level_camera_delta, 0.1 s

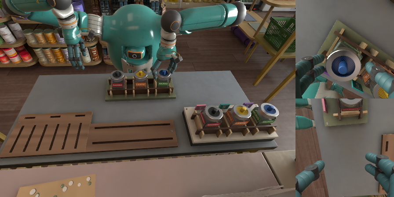R -267 413 547, 1 100 1, 5 1 -100, 74, tips 0 -46 145, 12 45 147, -12 45 147. L 90 477 549, 0 100 0, -82 0 -57, 73, tips 0 46 145, 12 -45 146, -12 -45 146. Base. Camera 595, 3 77 63, 100 -4 0

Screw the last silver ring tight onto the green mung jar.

R500499500500500500501t500500500i500500500m500500500 L501499499500446500501i500500500m500500500
